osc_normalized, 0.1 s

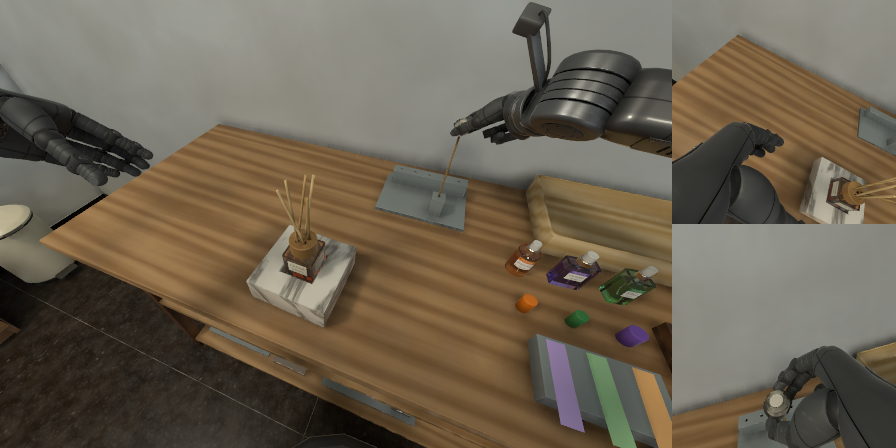R 623 -289 230, 60 42 -69, 58 -81 1, 25, tips 15 26 125, 24 67 125, 6 66 125, -10 40 66, -21 40 59. L 467 237 269, -13 -75 -64, -92 -15 36, 96, tips 15 12 123, 21 -106 124, 4 -106 125, -13 -107 122, -28 -104 102. Base. Head -4 36. Camera 166 -6 458, 69 -6 -72, -8 -100 1

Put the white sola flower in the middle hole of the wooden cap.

[0.000, 0.000, 0.000, 0.000, 0.000, 0.000, 0.63, -0.003, -0.009, 0.000, -0.003, 0.008, 0.000, 0.000, -0.009, 0.000, 0.000, 0.000, 0.000, 0.000, 0.000, 0.000, 0.000, 0.000, 0.000, 0.000, 0.000, 0.000, -1.00, 0.000, 0.000, 0.000, 0.000, 0.000, 0.000, 0.000, 0.000, 0.000, 0.000, 0.000, 0.000, 0.000, 0.000, 0.000, 0.000, 0.000, 0.000, 0.000, 0.000]
